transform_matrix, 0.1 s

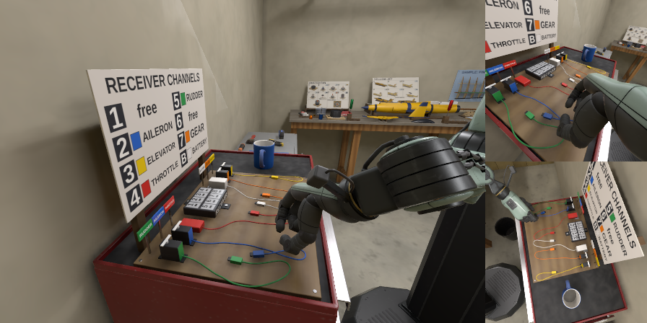R 696 -27 39, 44 -16 -88, -35 -94 0, 7, tips 22 37 129, 24 75 131, 8 52 89, -13 48 80. Camera 888 269 345, -33 -86 -38, -93 37 -2
matrix: 0.827 -0.346 0.443 0.696 -0.305 -0.938 -0.163 -0.027 0.472 0.000 -0.882 0.039; gripper: 0.007; thumb: 0.022 0.037 0.129; index: 0.024 0.075 0.131; middle: 0.008 0.052 0.089; ring: -0.013 0.048 0.080

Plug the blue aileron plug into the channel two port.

matrix: 0.841 -0.324 0.433 0.707 -0.292 -0.946 -0.142 -0.028 0.456 -0.007 -0.890 0.029
